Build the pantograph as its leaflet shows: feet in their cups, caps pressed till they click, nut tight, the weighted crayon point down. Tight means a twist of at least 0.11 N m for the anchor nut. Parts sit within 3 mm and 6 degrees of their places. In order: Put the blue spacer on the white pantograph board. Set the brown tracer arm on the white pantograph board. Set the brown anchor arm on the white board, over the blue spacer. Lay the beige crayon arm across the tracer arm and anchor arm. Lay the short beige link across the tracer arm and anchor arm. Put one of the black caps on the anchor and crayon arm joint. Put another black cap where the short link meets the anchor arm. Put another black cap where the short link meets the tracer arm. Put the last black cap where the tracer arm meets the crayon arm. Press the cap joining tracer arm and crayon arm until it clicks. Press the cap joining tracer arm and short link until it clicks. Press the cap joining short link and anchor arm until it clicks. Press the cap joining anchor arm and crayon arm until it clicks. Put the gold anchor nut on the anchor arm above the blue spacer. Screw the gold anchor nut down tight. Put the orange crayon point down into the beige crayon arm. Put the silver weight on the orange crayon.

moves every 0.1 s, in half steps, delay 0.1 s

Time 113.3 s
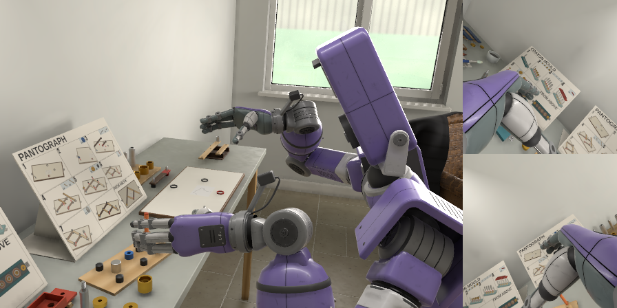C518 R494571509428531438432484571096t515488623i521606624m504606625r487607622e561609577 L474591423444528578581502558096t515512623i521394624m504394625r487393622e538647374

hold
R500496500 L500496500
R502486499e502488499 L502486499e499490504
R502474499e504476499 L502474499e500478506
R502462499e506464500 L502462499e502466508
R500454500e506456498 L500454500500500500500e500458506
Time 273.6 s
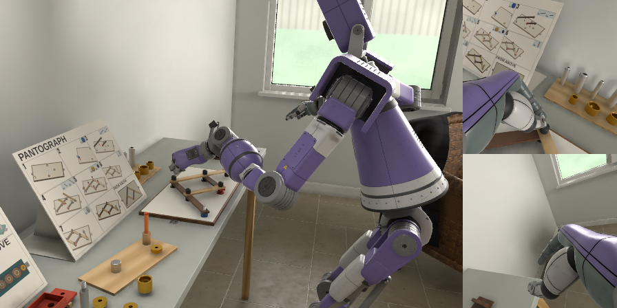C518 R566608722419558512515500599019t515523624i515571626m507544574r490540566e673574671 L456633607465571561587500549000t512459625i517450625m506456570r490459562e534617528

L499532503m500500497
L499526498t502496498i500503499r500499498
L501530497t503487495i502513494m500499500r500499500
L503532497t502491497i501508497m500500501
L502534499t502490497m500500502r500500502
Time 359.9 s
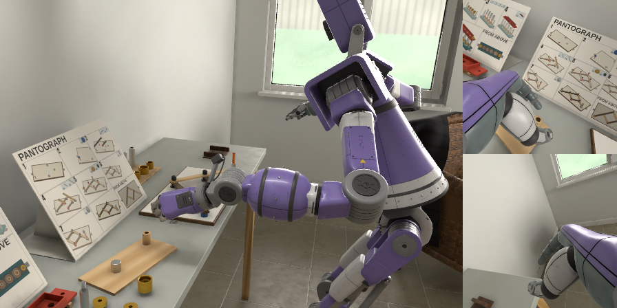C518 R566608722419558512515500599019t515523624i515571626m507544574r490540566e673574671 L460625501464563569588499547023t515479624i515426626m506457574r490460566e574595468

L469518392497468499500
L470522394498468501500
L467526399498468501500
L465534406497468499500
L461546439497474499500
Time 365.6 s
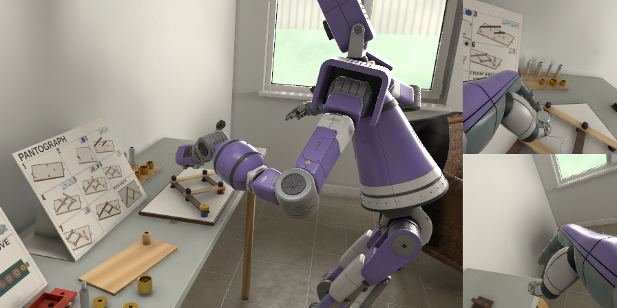C518 R566608722419558512515500599019t515523624i515571626m507544574r490540566e673574671 L476616585523565573595500470009t516471624i515438626m507455563r490457555e537603490

L535492606502532499500
L533494607500532500500
L532496605500532500500
L534496605501530502500
L535500606500530500500
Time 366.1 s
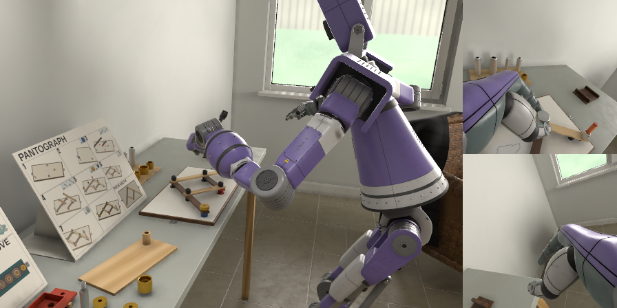C518 R566608722419558512515500599019t515523624i515571626m507544574r490540566e673574671 L486615612543564563583500444009t516471624i515438626m507455563r490457555e526607512

L535502606500532500500
L534504603500530500500
L534514590500526500500
L533530567501518502500
L523532537501510502500
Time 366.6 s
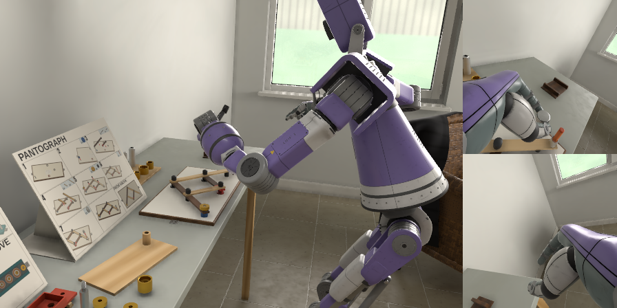C518 R566608722419558512515500599019t515523624i515571626m507544574r490540566e673574671 L496617638558565549565500424009t516471624i515438626m507455563r490457555e521606534

L511518513
L503504501t500485496
hold
hold
L511500507
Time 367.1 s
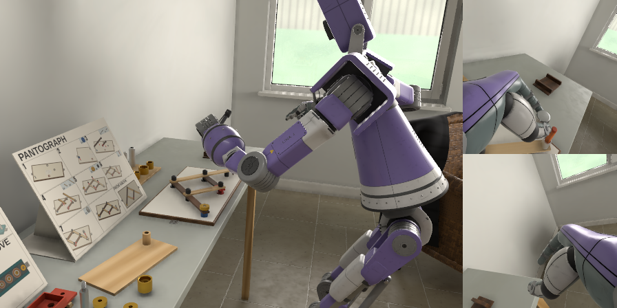C518 R566608722419558512515500599019t515523624i515571626m507544574r490540566e673574671 L498620641559565548563500422009t516471624i515438626m507455563r490457555e522607536

L523500511
L530500515
L530500515
L523504513
L515512508
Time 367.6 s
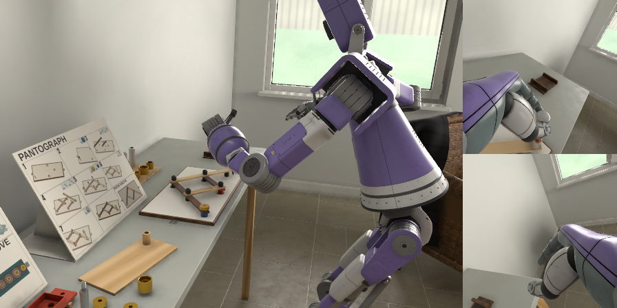C518 R566608722419558512515500599019t515523624i515571626m507544574r490540566e673574671 L504621644559565548563500422009t515471624i515438626m507455563r490457555e524609537

L508510504
L503504501
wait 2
L500502500
L500506500
L500510500
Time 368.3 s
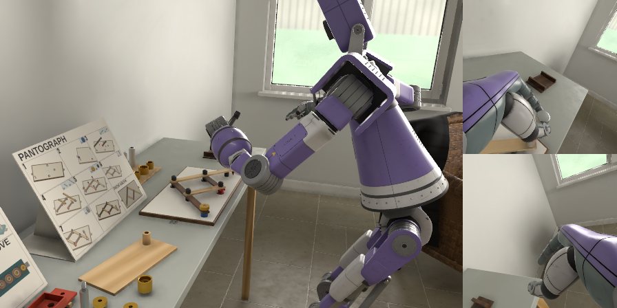C518 R566608722419558512515500599019t515523624i515571626m507544574r490540566e673574671 L506622645559565548563500422009t515471624i515438626m507455563r490457555e525610537

L500512500
L500512500
L500510500
L500510500
L500510500
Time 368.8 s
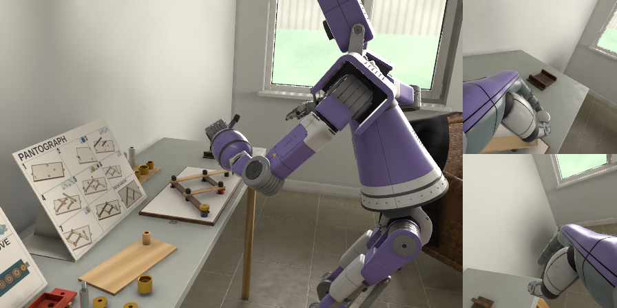C518 R566608722419558512515500599019t515523624i515571626m507544574r490540566e673574671 L506625645559565548563500422009t515471624i515438626m507455563r490457555e526611537

L500508500
L499506498
L500500500
hold
L500500500
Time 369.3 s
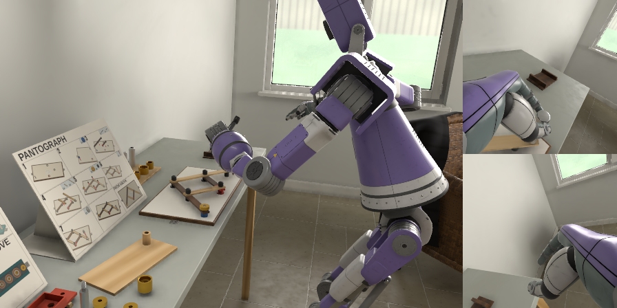C518 R566608722419558512515500599019t515523624i515571626m507544574r490540566e673574671 L506626645559565548563500422009t516471624i515438626m507455563r490457555e526611537

hold
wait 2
L499500498
L497500497
hold
hold
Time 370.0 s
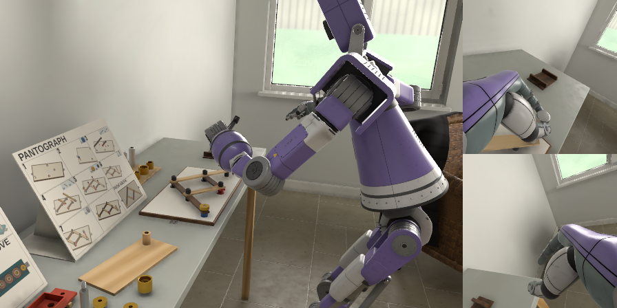C518 R566608722419558512515500599019t515523624i515571626m507544574r490540566e673574671 L505626644559565548563500422009t516471624i515438626m507455563r490457555e526611537

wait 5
Lt500493498i501508498
Lt501500500i500501500
Lt500501500i500499500
Lt500501500i500498500
Lt500502500i500498500
Lt500502500i500498500
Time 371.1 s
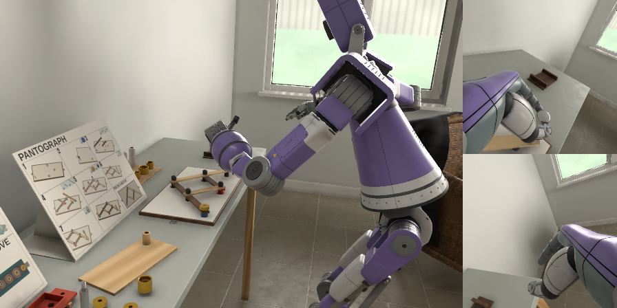C518 R566608722419558512515500599019t515523624i515571626m507544574r490540566e673574671 L505626645559565548563500422013t516473624i515435626m507455563r490457555e526611537

Lt500507500i500492500m500501504r500502504
Lt499505500i500493500r500503506
Lt499503500m500500506r500503507
Lm499500506r500501506
Lm499500506r500500504
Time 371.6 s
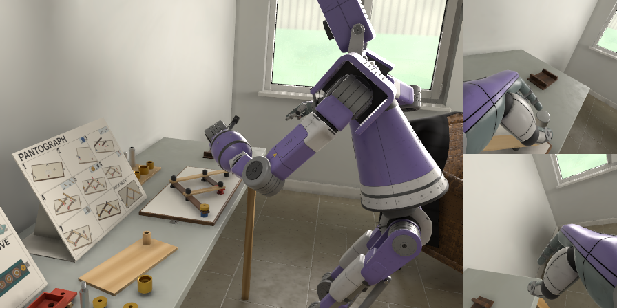C518 R566608722419558512515500599019t515523624i515571626m507544574r490540566e673574671 L505626645559565548563500422022t515479625i515428626m507456570r490460563e526611537

Lm500500502
L497488497i500501499m500500502r500500501
L488464489m500500502r500500501
L477438480
L466416473
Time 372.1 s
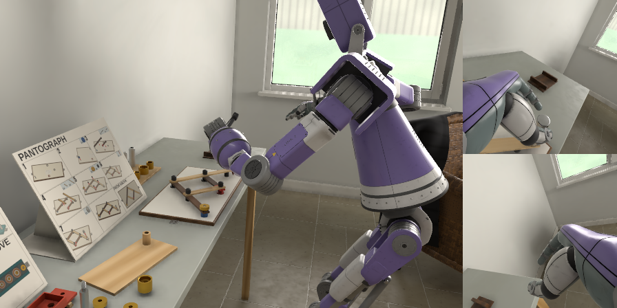C518 R566608722419558512515500599019t515523624i515571626m507544574r490540566e673574671 L503620643559565548563500422021t515479625i515428625m506457574r490460566e523608536

L460406467
L459404465
L457406466
L457406466
L457412466
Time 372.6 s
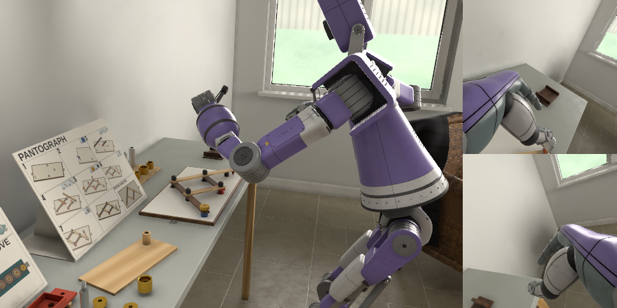C518 R566608722419558512515500599019t515523624i515571626m507544574r490540566e673574671 L492595634559565548563500422021t515479625i515428625m506457574r490460566e514597534

L460420469
L471442476
L486472488
hold
hold
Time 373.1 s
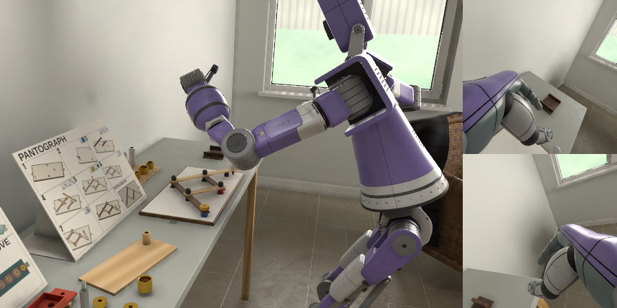C518 R566608722419558512515500599019t515523624i515571626m507544574r490540566e673574671 L486583629559565548563500422021t515479625i515428625m506457574r490460566e509590533

hold
hold
L500500500
hold
hold
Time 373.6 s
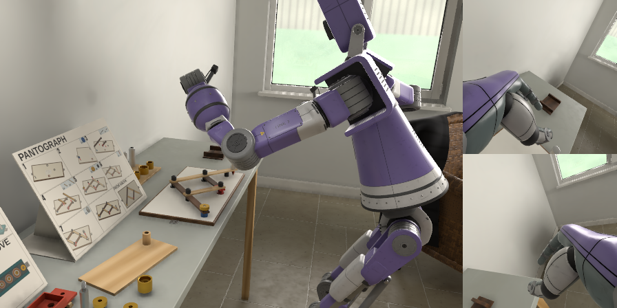C518 R566608722419558512515500599019t515523624i515571626m507544574r490540566e673574671 L486583629559565548563500422021t515479625i515428625m506457574r490460566e509590533

hold
